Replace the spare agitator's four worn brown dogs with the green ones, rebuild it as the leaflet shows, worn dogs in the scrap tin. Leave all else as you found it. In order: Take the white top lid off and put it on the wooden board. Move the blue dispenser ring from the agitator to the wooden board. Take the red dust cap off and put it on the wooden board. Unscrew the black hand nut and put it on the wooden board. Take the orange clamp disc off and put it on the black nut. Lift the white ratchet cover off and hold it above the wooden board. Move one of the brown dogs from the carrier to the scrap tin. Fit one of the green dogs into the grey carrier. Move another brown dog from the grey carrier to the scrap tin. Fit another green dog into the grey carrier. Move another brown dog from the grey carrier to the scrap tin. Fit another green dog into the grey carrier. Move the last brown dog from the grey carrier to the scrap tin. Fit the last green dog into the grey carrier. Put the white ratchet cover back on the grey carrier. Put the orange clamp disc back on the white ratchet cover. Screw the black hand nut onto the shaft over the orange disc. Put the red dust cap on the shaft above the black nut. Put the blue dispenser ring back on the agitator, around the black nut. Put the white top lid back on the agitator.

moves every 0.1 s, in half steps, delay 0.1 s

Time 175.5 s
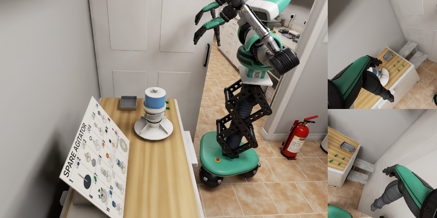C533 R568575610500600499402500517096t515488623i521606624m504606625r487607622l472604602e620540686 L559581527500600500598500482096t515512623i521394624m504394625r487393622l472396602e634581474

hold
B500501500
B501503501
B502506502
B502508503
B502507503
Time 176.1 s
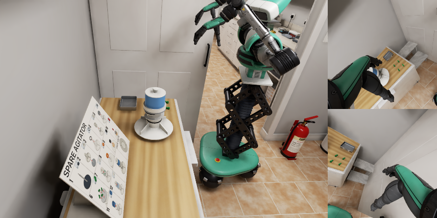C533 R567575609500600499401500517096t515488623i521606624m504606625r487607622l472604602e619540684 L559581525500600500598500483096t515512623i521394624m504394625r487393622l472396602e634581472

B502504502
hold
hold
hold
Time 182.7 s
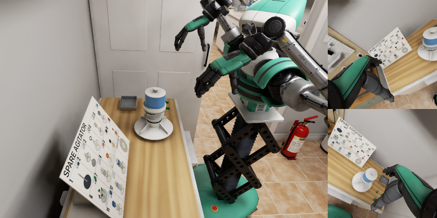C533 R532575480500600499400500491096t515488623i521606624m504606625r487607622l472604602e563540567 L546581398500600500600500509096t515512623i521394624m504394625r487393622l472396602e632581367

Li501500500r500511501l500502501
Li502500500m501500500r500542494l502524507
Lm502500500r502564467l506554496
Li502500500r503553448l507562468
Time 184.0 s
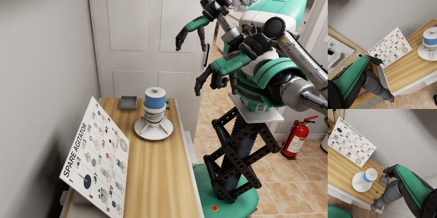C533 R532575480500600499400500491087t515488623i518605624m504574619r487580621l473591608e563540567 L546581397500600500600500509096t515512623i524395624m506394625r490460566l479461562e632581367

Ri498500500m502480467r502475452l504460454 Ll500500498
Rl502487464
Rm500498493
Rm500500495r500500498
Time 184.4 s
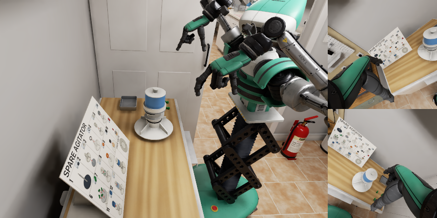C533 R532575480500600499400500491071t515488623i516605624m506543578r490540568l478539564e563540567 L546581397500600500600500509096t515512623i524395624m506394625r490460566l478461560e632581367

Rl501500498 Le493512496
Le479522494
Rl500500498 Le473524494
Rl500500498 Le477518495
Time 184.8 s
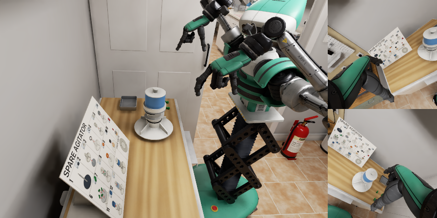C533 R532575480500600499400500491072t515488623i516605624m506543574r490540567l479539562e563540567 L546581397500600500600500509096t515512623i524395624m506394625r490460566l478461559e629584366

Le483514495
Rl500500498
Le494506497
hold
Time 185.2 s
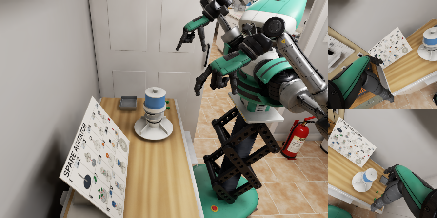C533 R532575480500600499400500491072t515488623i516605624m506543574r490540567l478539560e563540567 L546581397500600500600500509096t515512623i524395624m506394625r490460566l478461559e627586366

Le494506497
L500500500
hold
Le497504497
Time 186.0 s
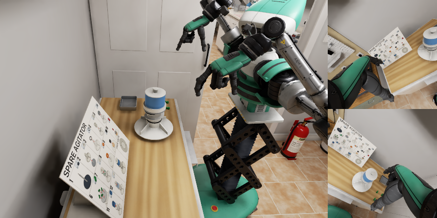C533 R532575482500600499400500491067t515491624i515602625m506543574r490540567l478539559e563542571 L545582399500600500600500509094t515509624i524402626m506398625r490460566l478461559e623588365

R489498599t500512500i500488500e520528587 L452530578t500487500i500510499m500512500e445486503
R490502614t500510500i500490500e527542597 L445536591t500488500i500511500m500512500
R490502616t500511500i500488500e533552597 L441540598t500487500i500512500m500512500
R488496612t500513500i500488500e537546586 L438538601t500493500i500506500m500511500
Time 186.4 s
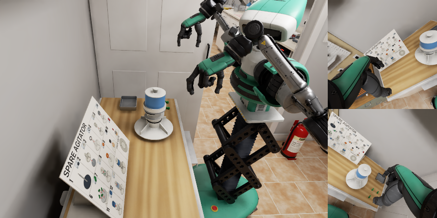C533 R530575502500600499400500491044t515506625i515586626m506543574r490540567l478539559e568549589 L536588414501600500600499509063t515493624i524416625m506413625r490460566l478461559e610585367

R488498612t500511500i500489500 L442542591t500495500i500504500m500505500
R491498609t500509500i500488500 L444540590t500497500m500504500
R492500611t500509500i500488500 L445538591t500499500i500501500m500501500
R491500612t500509500i500494500 L444538592t501487498i499507499m500507498r500500498l501500499
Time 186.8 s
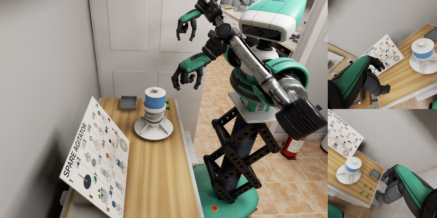C533 R528575524500600499400500491023t515519625i515571626m506543574r490540567l478539559e576560605 L525596432501600500600499509049t515486624i524422625m506421625r490460566l478461559e592583372

R488498612t500510500i500494500 L444540592t500498500i500501500m501501500r501500500l501500500
R488498609t500507498i501490498r500500499 L444540592
R489498608t500501500i500498500 L445540591501498501500r500500501
R492498588t500502499i500496499 L445538591m500499500
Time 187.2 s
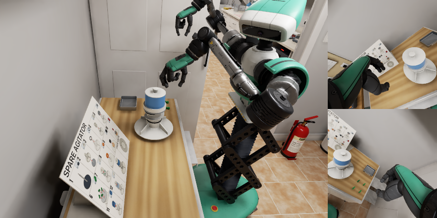C533 R526575547500600499400500491008t515530624i516561625m506543574r490540566l478539559e586572615 L513604451501600500600499509043t515482624i524424625m507423625r491460566l479461559e574584383

R495498564t501516496i502485495m500500498r500501498l501501499 L445538591i500499500
R497500533t500502500i500501500m500500501r500501500l501500500 L444538590
R499500513i499505501m500500501r500500501 L445540588e443502576
Re506494500 L454538572500500503500
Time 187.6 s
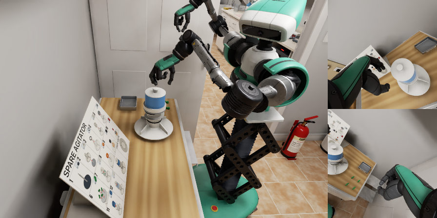C533 R525575558500600499400500491000t516536623i517555623m506543574r490541565l479539559e589577617 L502612470501600500600499509045t515483624i524423625m507423625r490460566l479461559e561585398

L468538549
L485526525
R501500499 L496514507
hold
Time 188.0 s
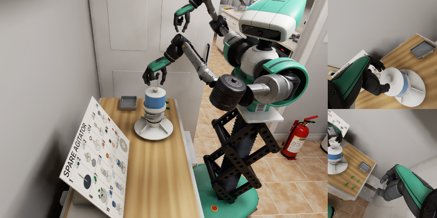C533 R525575559500600500400500491007t515531624i515562625m506544575r490540566l479539559e590576617 L497619479500600500600500509045t515483624i524423625m507423625r490460566l479461559e557586404

L500500497500500500500
hold
L499504499
L501518496
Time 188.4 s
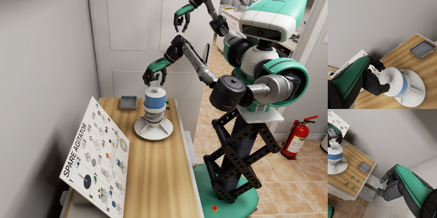C533 R525575558500600500400500491007t515531624i515562625m506544575r490540566l479539559e590576617 L497619479500600500600500509045t515483624i524423625m507423625r490460566l479461559e557586404

L503530491
L504532493
L503526494
L501524499
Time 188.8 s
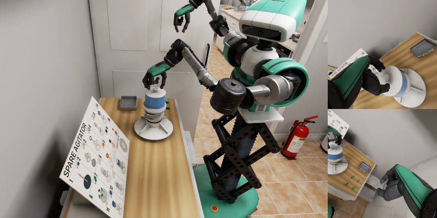C533 R525575558500600500400500491007t515531624i515562625m506544575r490540566l479539559e590576617 L497624478500600500600500509045t515483624i524423625m507423625r490460566l479461559e558589402

L500520500
hold
hold
hold
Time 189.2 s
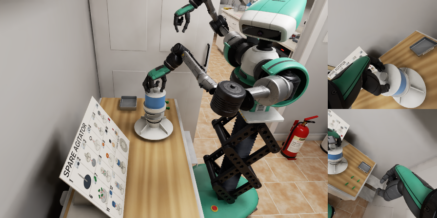C533 R525575558500600500400500491007t515531624i515562625m506544575r490540566l479539559e590576617 L497627477500600500600500509046t515483624i524423625m507423625r490460566l479461559e558590402

L500502500t500499500i500501500m500501500
L500498500t500495500i500505500m500505500
hold
Li500505500m500505500
Lt500496500i500505500m500505500
Lt500496500i500505500m500505500
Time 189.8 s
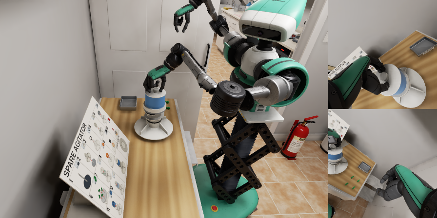C533 R525575558500600500400500491007t515531624i515562625m506544575r490540566l479539559e590576617 L497627477500600500600500509036t515479624i524428625m506428625r490460566l479461559e558590402

Li500505500m500505500
Lt500496500i500505500m500505500
Lt500496500i500505500m500505500
Lt500496500i500505500m500505500
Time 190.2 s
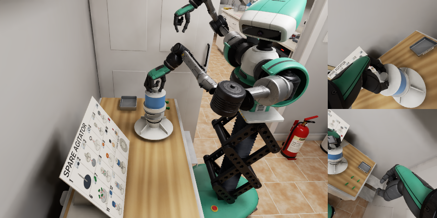C533 R525575558500600500400500491007t515531624i515562625m506544575r490540566l479539559e590576617 L497627477500600500600500509026t515475624i524434625m506435625r490460566l479461559e558590402

Lt500501500i500505500m500505500
Li500505500m500505500
Lt500495499i500502499m500501499
Lt501487497i499503498m500502498r500500498l500499499
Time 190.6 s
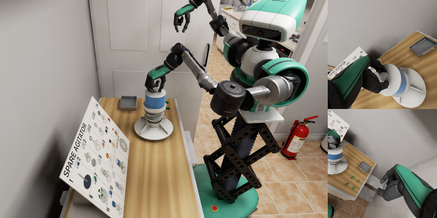C533 R525575558500600500400500491007t515531624i515562625m506544575r490540566l479539559e590576617 L497627477500600500600500509022t515476625i524439626m507439626r490460566l479461559e558590402

L501496499t502480495i499505498m499504497r500500497l500500497
L501492499t502481495i499507498m499507497l501500497
L500488500i499509497r500500497l501500497
L500486500m500508497r500500497l501499497
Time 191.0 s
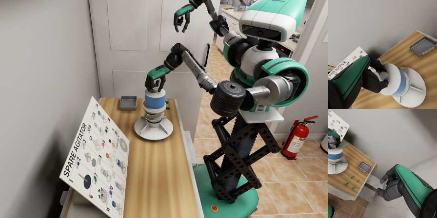C533 R525575558500600500400500491007t515531624i515562625m506544575r490540566l479539559e590576617 L497626477500600500600500509018t515471624i524437625m506439625r490460563l479461557e558590402

L500480500i498510497
L500474500r500500497l500500498
L500478500r500500497l500500498
hold
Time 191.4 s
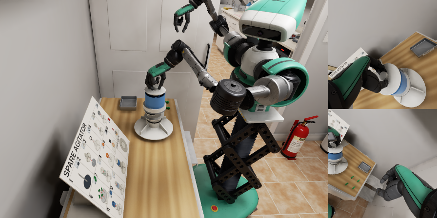C533 R525575558500600500400500491007t515531624i515562625m506544575r490540566l479539559e590576617 L497622477500600500600500509018t515471624i524438625m506439625r490460560l479460554e558588403

hold
Lt501484495r500499498l500499499
hold
L505500486
L511500461t501485496m500506498r499499499l500499499
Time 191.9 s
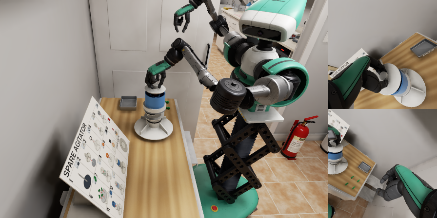C533 R525575559500600500400500491007t515531624i515562625m506544575r490540566l479539559e590576617 L497622477500600500600500509018t515471624i524438625m506439625r490459557l478459552e558588402

L519498430e539500441
L525498406e554498427
L529498393i498509498r500498499
L530500389
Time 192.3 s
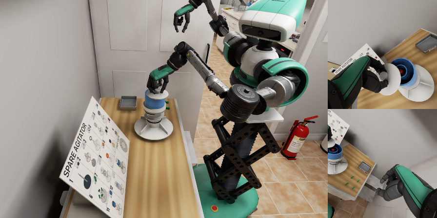C533 R525575558500600500400500491007t515531624i515562625m506544575r490540566l479539559e590576617 L502622460500600500600500509018t515471624i524438625m506439625r490458556l478458551e568589388

L530506389
L530510389
L530522391
L529528393
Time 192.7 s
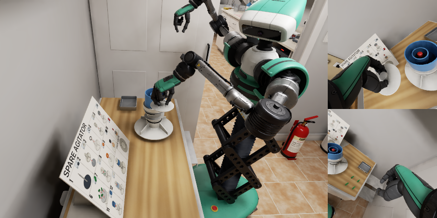C533 R525575558500600499400500491007t515531624i515562625m506544575r490540566l479539559e590576617 L508624438500600500600500509018t515471624i523438626m506439625r490457556l478458551e586592374

L528540394
L526548399499500499500
L526558404
L525564409
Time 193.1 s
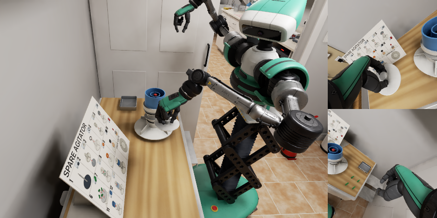C533 R525575558500600500400500491007t515531624i515562625m506544575r490540566l479539559e590576617 L513633418500600500600500509018t515471624i523438626m506439625r490457556l478458551e605594367

L524568410
L524572413
L524572413
L523574414
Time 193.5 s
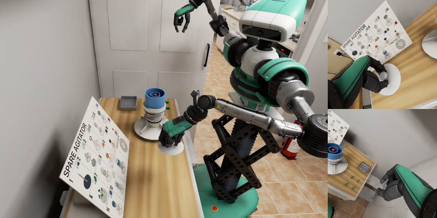C533 R525575558500600500400500491007t515531624i515562625m506544575r490540566l479539559e590576617 L518648400501600500600499509018t515471624i523438626m506439625r490457556l478458551e619594365

L523572414
L524574416
L524572416
L524574419
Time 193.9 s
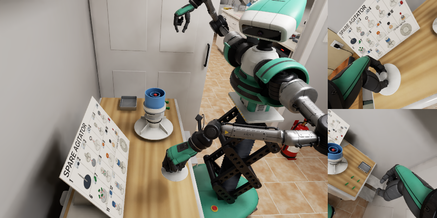C533 R525575558500600500400500491007t515531624i515562625m506544575r490540566l479539559e590576617 L522662383500600501600499509018t515471624i523438626m506439625r490457556l478458551e626593365

L519574433497500500500
L511572456
L505564480
L503550494
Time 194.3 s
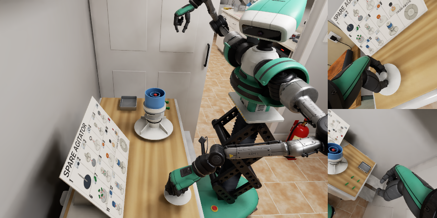C533 R525575558500600500400500491007t515531624i515562625m506544575r490540566l479539559e590576617 L525677373501600500600499509018t515471624i523438626m506439625r490457556l478458551e625594365

L500536500
L501528501
L501518501
L503508500
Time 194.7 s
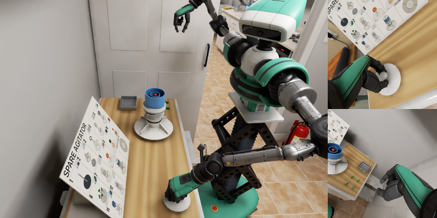C533 R525575558500600500400500491007t515531624i515562625m506544575r490540566l479539559e590576617 L525683373500600500600500510018t515472624i523438626m506439625r490457556l478458551e623595365

hold
hold
L501502501t500489497i499506498m500505498
L501498501t500496499i500502499m500502499
Lt500501500i500499500m500499500
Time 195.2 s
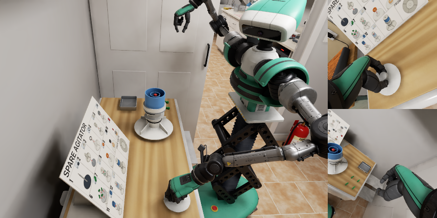C533 R525575558500600500400500491007t515531624i515562625m506544575r490540566l479539559e590576617 L525683373500600500600500510018t515472624i524438625m506439625r490457556l478458551e624595365

L500498500t500501500i500499500
L500494500t500502500i500498500m500498500
L500488500t500502500i500497500m500497500
L500476500t500506500i500492500m500492500r500501501l500501501
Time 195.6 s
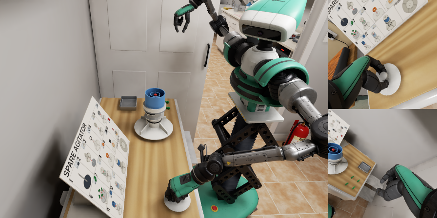C533 R525575558500600500400500491007t515531624i515562625m506544575r490540566l479539559e590576617 L525682373500600500600500510023t515474624i524436626m506436625r490457556l478458551e624595365

L500468500t500510500i500486500m500486500r500501502l500500503
L500476500t500510500r500502506l500501503
Lt500505500i500493500r500501504l501502506
Lr500501507
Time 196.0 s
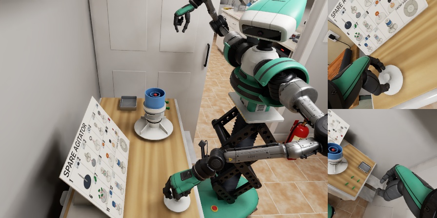C533 R525575558500600500400500491007t515531624i515562625m506544575r490540566l479539559e590576617 L525678373500600499600500510046t515484624i524422626m506423626r490459561l478460555e625594365

Ll500500503
Lr500501504l500500502
Lt500502501i500497500
Lt500514501i500484498m500491499r500499505
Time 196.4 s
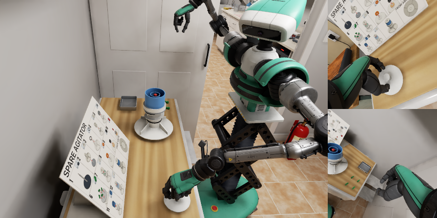C533 R525575558500600500400500491007t515531624i515562625m506544575r490540566l479539559e590576617 L525678373500600499600500510047t515484624i524422626m506423626r490460566l478461559e625594365

Lt499531497i499470494m499478498r499493527l501503514
Lt500543487i497460487m498460490r496457548l497482541
Lt500539482i497465484m498456483r495420537l493440542
Lt499524484i498476486m498469485r495423515l489417514
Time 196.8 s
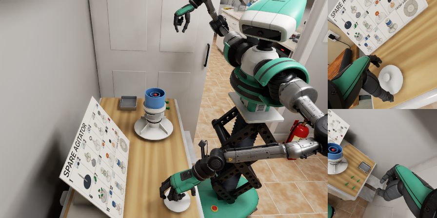C533 R525575558500600500400500491007t515531624i515562625m506544575r490540566l479539559e590576617 L525678373500600500600500510096t515526616i522382615m505385618r484424614l476446599e625594365

L500498500t501510491m499484490r503447492l490432488
Lt501503496r503480491l498469483
Lr503491495l501490491
L501484501t500495505i500505505m500506505r501504505l504505505
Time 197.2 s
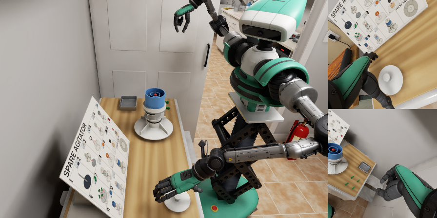C533 R525575558500600500400500491007t515531624i515562625m506544575r490540566l479539559e590576617 L525678373500600500600500510096t515536606i521370607m504370608r487371606l469378588e625594365

L500456503t500489510i500511510m500512510r500510509l503504504
L494432519501500501500t500489509i500511510r500512509l502505505
L486424547t500490507i500509507m500510508r500506504l501505504
L481426573i500506504m500505504r500504503
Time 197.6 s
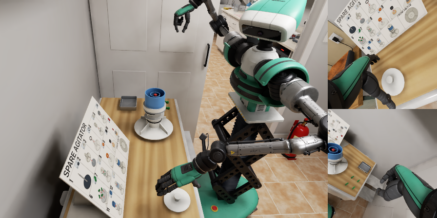C533 R525575558500600500400500491007t515531624i515562625m506544575r490540566l479539559e590576617 L524666377500600500600500510096t515525616i521381617m504381618r487382615l472385594e628592366

L476432590t500500501i500504502m500500499
L474436596t500501499i500506503m500501500
L472438597t500504497i500501500
L472438597t500499500m500502502
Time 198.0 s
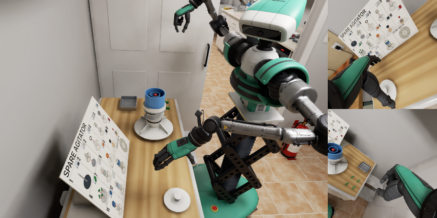C533 R525575558500600500400500491007t515531624i515562625m506544575r490540566l479539559e590576617 L519653395500600500600500510096t515524617i521387620m504384619r487384617l473390598e622594365

L472438597t500496502i500500499m500499500
L472438597t500490504i500504502m500501500
L474438599t500499500i500499500e420508513
L474438599t500498501i500499500m500502501
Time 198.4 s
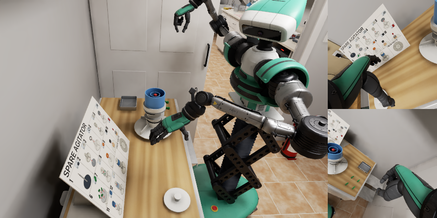C533 R525575558500600500400500491007t515531624i515562625m506544575r490540566l479539559e590576617 L514641415500600500600500509096t515518619i521388620m504385619r487384617l473390598e608596367

L474440599t500504499i500497499m500500501
L474444601t500502499
L472450603
L471456607e400492551
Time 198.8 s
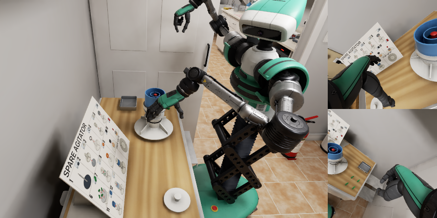C533 R525575558500600500400500491007t515531624i515562625m506544575r490540566l479539559e590576617 L508628437500600499600500509096t515521618i521385619m504385620r487384617l473390598e588597373

L470464609e404488558
L470474611e408488570
L470482614501500501500e415492576
L471492616e422494580
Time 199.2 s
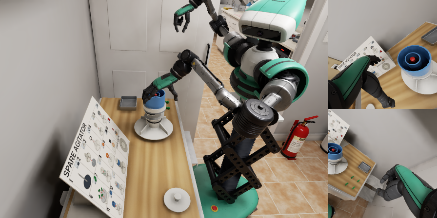C533 R525575558500600500400500491007t515531624i515562625m506544575r490540566l479539559e590576617 L502624457500600499600500509096t515521618i521385619m504385620r487384617l473390598e570595387

L471498613e428496589
L475506597500500500500e445496577
L481514573
L490520543
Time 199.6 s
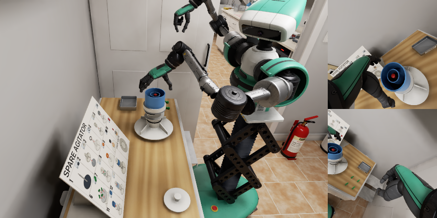C533 R525575559500600500400500491007t515531624i515562625m506544575r490540566l479539559e590576617 L497625477501600499600499510096t515521618i521385619m504385620r487384617l473390598e558594402

hold
L499502501l499497498
hold
L500500500
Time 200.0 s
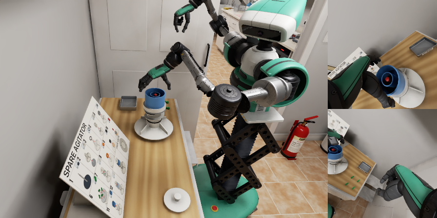C533 R525575558500600500400500491007t515531624i515562625m506544575r490540566l479539559e590576617 L497626479500600500600500509096t515521618i521385619m504385620r487384617l472388597e557595404

L500502500
L501516501
L500530500
L500538500
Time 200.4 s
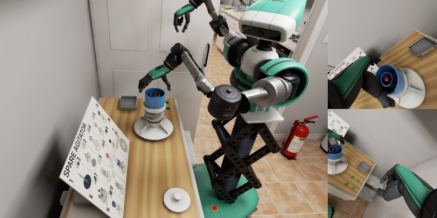C533 R525575559500600500400500491007t515531624i515562625m506544575r490540566l479539559e590576617 L497630479500600500600500509096t515521618i521385619m504385620r487384617l472387596e557596404

L500536500
L501532501
L501526501
L500516500
